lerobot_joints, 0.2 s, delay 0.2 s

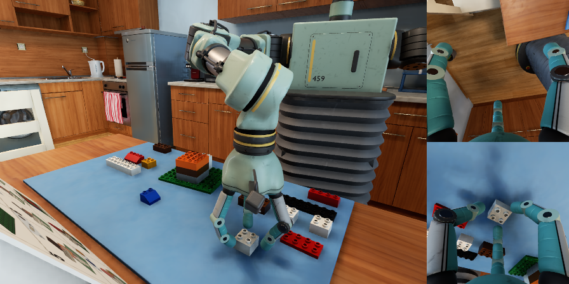R joints 90 19 -108 62 -108 89 -57, 620 -151 787, 0 0 -100, -30 -95 0, 46, tips 0 -31 146, 27 16 146, -27 15 146. L joints 112 50 -96 95 -118 124 -87, 497 302 1010, 0 0 -100, 0 -100 0, 142, tips 0 82 147, 71 -41 147, -71 -41 147. Torso joints 276. Base. Camera 945 -98 1050, -90 -32 -31, -34 94 0
{"right_j1.pos": 90.4, "right_j2.pos": 19.0, "right_j3.pos": -107.6, "right_j4.pos": 62.0, "right_j5.pos": -107.6, "right_j6.pos": 89.0, "right_j7.pos": -57.0, "right_grip.pos": 33, "right_thumb_x.pos": 0.0, "right_thumb_y.pos": -31.3, "right_thumb_z.pos": 146.5, "right_index_x.pos": 27.0, "right_index_y.pos": 15.6, "right_index_z.pos": 146.3, "right_middle_x.pos": -26.9, "right_middle_y.pos": 15.3, "right_middle_z.pos": 146.1, "left_j1.pos": 111.9, "left_j2.pos": 50.0, "left_j3.pos": -95.8, "left_j4.pos": 95.4, "left_j5.pos": -118.0, "left_j6.pos": 123.6, "left_j7.pos": -87.0, "left_grip.pos": 100, "left_thumb_x.pos": 0.0, "left_thumb_y.pos": 82.0, "left_thumb_z.pos": 146.6, "left_index_x.pos": 71.1, "left_index_y.pos": -41.1, "left_index_z.pos": 146.5, "left_middle_x.pos": -71.1, "left_middle_y.pos": -41.0, "left_middle_z.pos": 146.5, "t1.pos": 276.5, "forward.pos": 0.0, "left.pos": 0.0, "turn_left.pos": 0.0}

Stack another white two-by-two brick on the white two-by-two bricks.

{"right_j1.pos": 89.7, "right_j2.pos": 19.0, "right_j3.pos": -107.6, "right_j4.pos": 61.8, "right_j5.pos": -107.8, "right_j6.pos": 88.2, "right_j7.pos": -56.7, "right_grip.pos": 33, "right_thumb_x.pos": 0.0, "right_thumb_y.pos": -31.5, "right_thumb_z.pos": 146.5, "right_index_x.pos": 27.3, "right_index_y.pos": 15.9, "right_index_z.pos": 146.4, "right_middle_x.pos": -27.2, "right_middle_y.pos": 15.4, "right_middle_z.pos": 146.2, "left_j1.pos": 111.9, "left_j2.pos": 50.0, "left_j3.pos": -95.8, "left_j4.pos": 95.4, "left_j5.pos": -118.0, "left_j6.pos": 123.6, "left_j7.pos": -87.0, "left_grip.pos": 100, "left_thumb_x.pos": 0.0, "left_thumb_y.pos": 82.0, "left_thumb_z.pos": 146.6, "left_index_x.pos": 71.1, "left_index_y.pos": -41.1, "left_index_z.pos": 146.5, "left_middle_x.pos": -71.1, "left_middle_y.pos": -41.0, "left_middle_z.pos": 146.5, "t1.pos": 276.5, "forward.pos": 0.0, "left.pos": 0.1, "turn_left.pos": 0.0}
